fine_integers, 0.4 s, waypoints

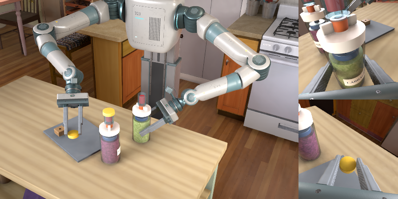R 813 -39 96, 69 40 -60, 50 -87 0, 44. L 630 179 65, 57 -67 -47, -76 -65 0, 79. Base. Camera 1689 635 887, -80 -31 -51, -38 92 3
81340,-3890,9613,-25343,-6798,-12671,4377,63008,17869,6450,21537,-9992,12973,7895,0,0,0

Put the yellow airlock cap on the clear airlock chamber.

73096,6006,22756,-23854,-9264,-11877,3377,62983,17861,6210,21580,-10025,12939,7578,-18,-7,2
